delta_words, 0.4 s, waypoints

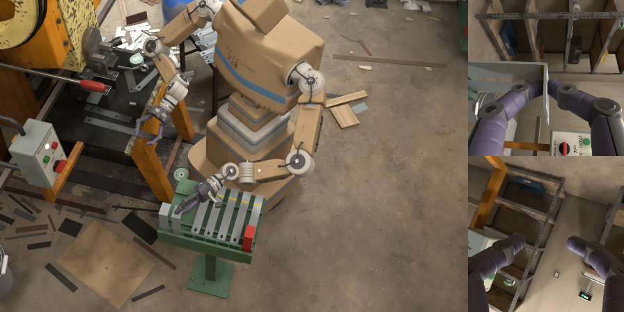R -289 1549 1120, -56 42 -72, 83 34 -45, 42, tips 0 -30 146, 0 29 146. L -121 1483 757, -75 10 -66, -5 -99 -9, 0, tips 0 7 144, 0 -6 145. Base. Camera 1655, 4 83 56, 100 -5 0

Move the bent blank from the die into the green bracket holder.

R right 0t500500500i500500500 L down 1 open 4t500505500i500495501
